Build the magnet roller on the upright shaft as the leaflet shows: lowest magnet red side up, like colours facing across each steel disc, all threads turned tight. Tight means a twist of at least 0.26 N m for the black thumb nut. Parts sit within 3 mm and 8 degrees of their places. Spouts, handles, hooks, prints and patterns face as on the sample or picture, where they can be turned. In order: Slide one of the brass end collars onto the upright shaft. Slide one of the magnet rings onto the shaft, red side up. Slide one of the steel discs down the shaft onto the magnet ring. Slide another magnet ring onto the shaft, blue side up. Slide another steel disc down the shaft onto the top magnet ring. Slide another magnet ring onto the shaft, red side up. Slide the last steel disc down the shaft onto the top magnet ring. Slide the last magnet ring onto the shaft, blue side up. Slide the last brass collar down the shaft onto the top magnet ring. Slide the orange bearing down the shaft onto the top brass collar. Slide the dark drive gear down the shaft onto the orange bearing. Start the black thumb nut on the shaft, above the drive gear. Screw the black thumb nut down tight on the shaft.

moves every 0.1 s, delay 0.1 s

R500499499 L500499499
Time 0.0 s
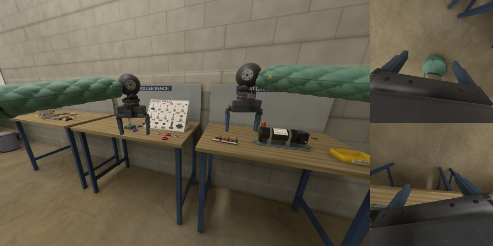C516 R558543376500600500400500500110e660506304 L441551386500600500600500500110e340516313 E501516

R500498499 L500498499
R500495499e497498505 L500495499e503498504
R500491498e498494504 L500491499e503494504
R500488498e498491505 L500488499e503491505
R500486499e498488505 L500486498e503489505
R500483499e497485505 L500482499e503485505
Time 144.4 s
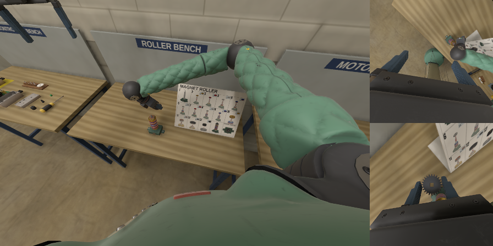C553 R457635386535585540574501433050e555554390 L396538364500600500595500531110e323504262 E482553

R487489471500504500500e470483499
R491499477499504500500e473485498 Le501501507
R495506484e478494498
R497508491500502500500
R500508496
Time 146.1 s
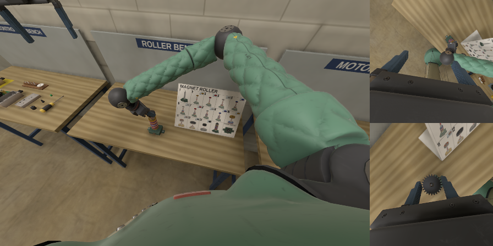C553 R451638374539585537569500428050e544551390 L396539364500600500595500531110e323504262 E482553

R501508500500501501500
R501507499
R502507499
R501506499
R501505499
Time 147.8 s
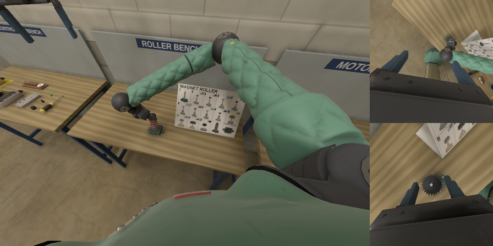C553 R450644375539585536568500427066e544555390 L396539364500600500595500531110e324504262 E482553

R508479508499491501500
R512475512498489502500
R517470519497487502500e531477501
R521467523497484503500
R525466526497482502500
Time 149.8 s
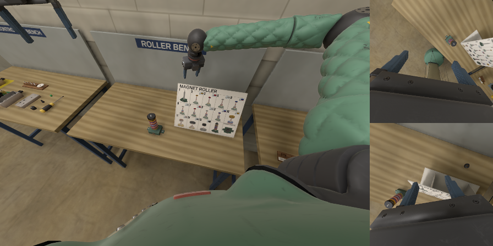C553 R512608424490597524593500537066e636535364 L395539364500600500595500531110e322504262 E482553

R543517516497481498500e519512487
R542521514496482498500e514511490
R540524512497482497500
R538527511497481497500
R536531509497482497500
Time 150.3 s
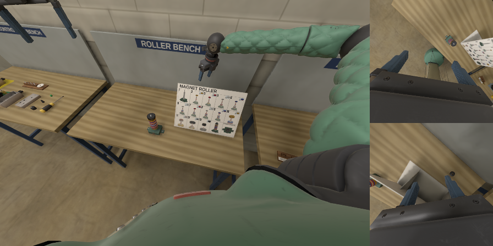C553 R534620433488598514575500566066e646541356 L395539364500600500595500531110e322504262 E482553

R533533507497482496500
R531536505498482496500
R528538504498482496500e495511505
R525541503498482496500
R521541503499482496500
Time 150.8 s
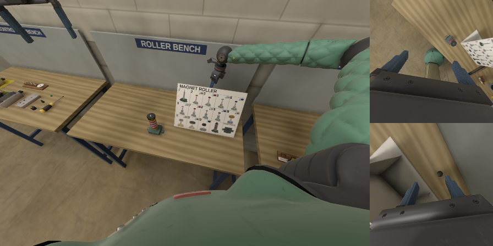C553 R551640437491599505549500587066e648548355 L395539364500600500595500531110e322504262 E482553

R518543501499483496500
R515540500499484496500
R511536500499485496500e485512513
R506531499500487497500e482510515
R503526499500490497500
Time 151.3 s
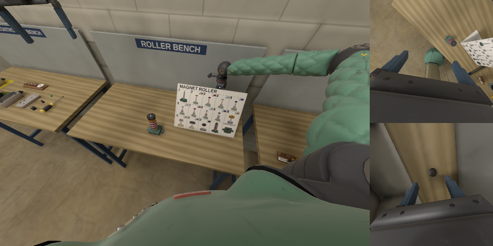C553 R559662438497600500521500598066e644554358 L395539364500600500595500531110e322504262 E482553

R502521498500492498500
R502517498500494498500
R500509499500496499500
R499504499500498500500
hold
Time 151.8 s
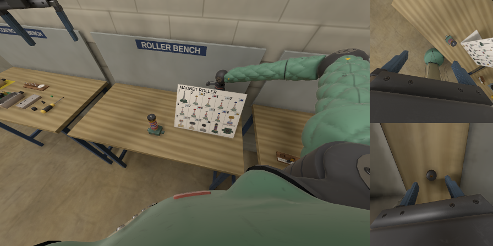C553 R560674438500600500509500600066e642559360 L395541364500600500595500531110e322505262 E482553

hold
hold
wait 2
R498497498
hold
hold
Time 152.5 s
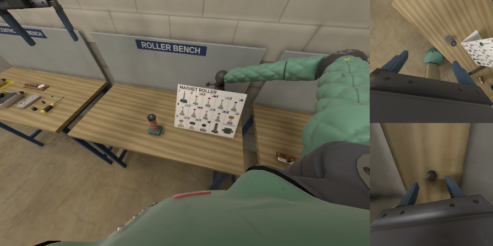C553 R560674438500600500509500600066e642559360 L395541364500600500595500531110e321505262 E482553

hold
R499505499501500499480
R499513499
R499519499
R500519499
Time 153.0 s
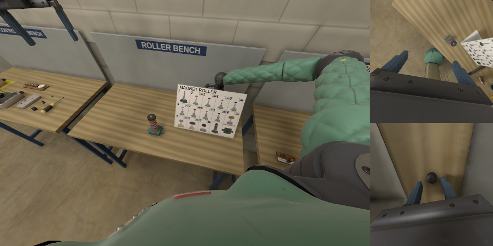C553 R560679438500600501509499600046e640561361 L395541364500600500595500531110e322505262 E482553

R499516498
R499510499
R499504499
R500501498
hold
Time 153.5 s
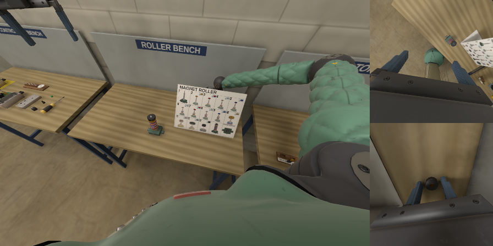C553 R560685438500600501509499600046e638564362 L395541364500600500595500531110e322505262 E482553

R500498499500500500460
R499498499500500500460
R499498499500500500460
R500498498500500500460
R500498498500500500490
R500498498500500500490
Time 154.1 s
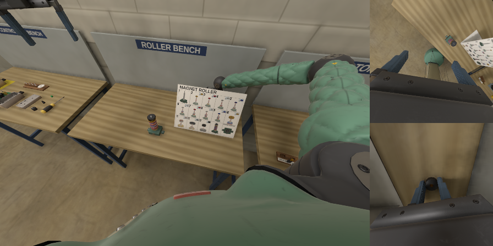C553 R560685438500600500509500600030e639564362 L395541364500600500595500531110e322505262 E482553

R499498499500500500490
hold
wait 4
R499491499500498500500
R497483499500495500500
R494474500500493500500
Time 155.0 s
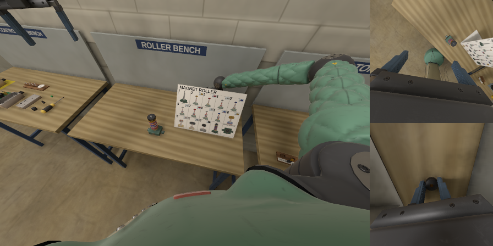C553 R560683438500600500507500600030e639563361 L395541364500600500595500531110e322505262 E482553

R489467501500491500500e494489506
R483460502500489499500e491486508
R478456502500487499500e488486510
R473454503500485500500e485486512
R470455502500485500500e482488514
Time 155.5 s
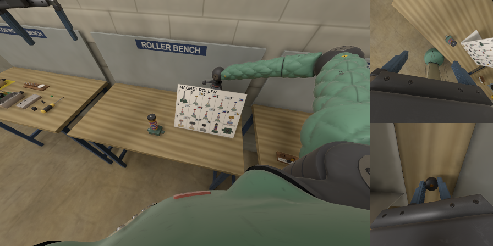C553 R552664440500600501487500599030e638555363 L395541364500600500595500531110e321505262 E482553

R468455501500485500500e479487516
R467456500500485500500
R465458498500485500500
R464459497500485500500
R462461496499485500500
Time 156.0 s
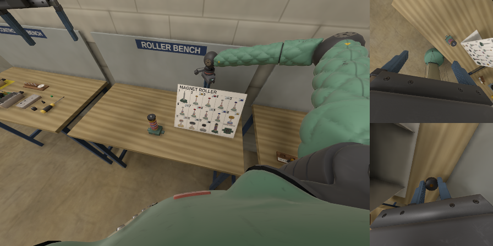C553 R534641440500600501460500592030e631546368 L395541364500600500595500531110e322505262 E482553

R460462494500485500500e470487518
R459464492500485500500e470486517
R459466490500486500500e469489517
R457468487500485500500e467490517
R456471485500485500500e465491517
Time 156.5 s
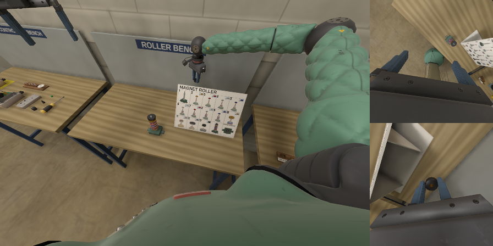C553 R513623437500600500437500577030e619539374 L395541364500600500595500531110e322505262 E482553

R456475482500485500500e465493516
R455477479500485500500e463493516
R456482476500485500500e463494515
R456486473500485500500
R456491470500485500500
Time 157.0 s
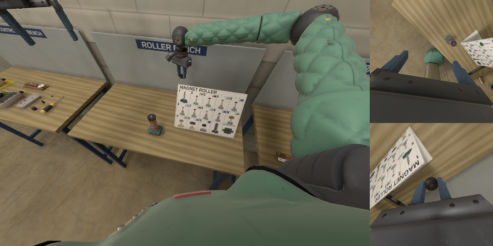C553 R490612426501600500418500557030e604533380 L395541364500600500595500531110e322505262 E482553

R457496467500485501500
R460502464499485501500e463504512
R464506463499485500500e464505511
R467511462500485500500e465507510
R468515460500485501500
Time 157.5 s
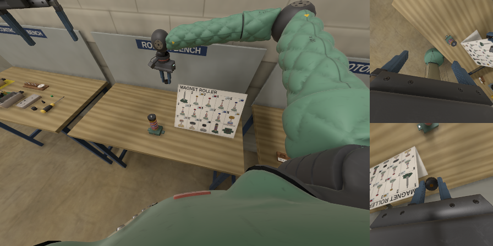C553 R468613408501600500405501532030e589533385 L395541364500600500595500531110e322505262 E482553

R472520459500485501500
R475523460500485500500
R479525463500486500500
R483526465500487500500
R487526468500488501500e475515504
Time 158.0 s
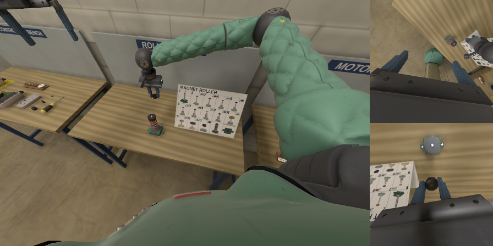C553 R454625388501600500400501505030e576540389 L396541364500600500595500531110e323505262 E482553

R490524474500489501500e478514503
R494521480500491500500
R496518485499493500500
R499513491499495500500
R500510494500497500500
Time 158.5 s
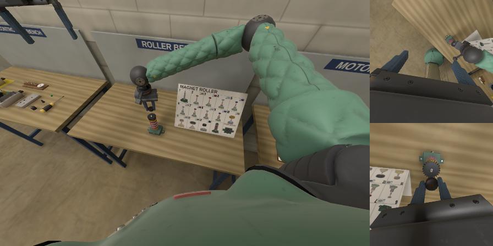C553 R449636377500600500401500488030e569544390 L396540364500600500595500531110e323504262 E482553

R501506497
R501501499500499500500
hold
hold
R502499499
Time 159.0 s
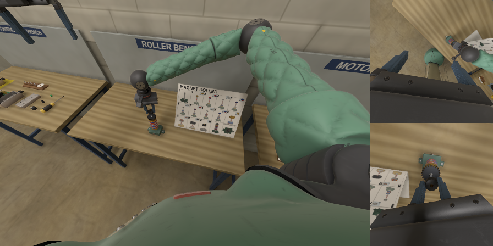C553 R449639376501600500401501486030e569545390 L396540364500600500595500531110e323504262 E482553

hold
hold
R504500499
hold
hold
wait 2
